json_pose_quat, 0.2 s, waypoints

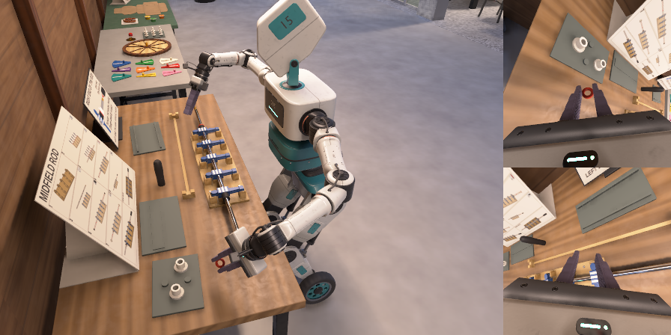R 453 -324 148, 50 29 -82, -36 -79 -50, 40. L 528 548 77, 46 -50 -74, 30 -70 65, 27. Base. Camera 663 1316 994, -24 -77 -59, -95 31 -2
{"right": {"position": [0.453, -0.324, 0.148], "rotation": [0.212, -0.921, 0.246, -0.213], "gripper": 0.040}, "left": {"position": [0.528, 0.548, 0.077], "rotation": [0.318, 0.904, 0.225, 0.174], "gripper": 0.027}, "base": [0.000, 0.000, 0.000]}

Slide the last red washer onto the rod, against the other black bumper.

{"right": {"position": [0.465, -0.319, 0.154], "rotation": [0.186, -0.933, 0.184, -0.246]}, "left": {"position": [0.514, 0.546, 0.076], "rotation": [0.329, 0.890, 0.288, 0.127], "gripper": 0.000}}
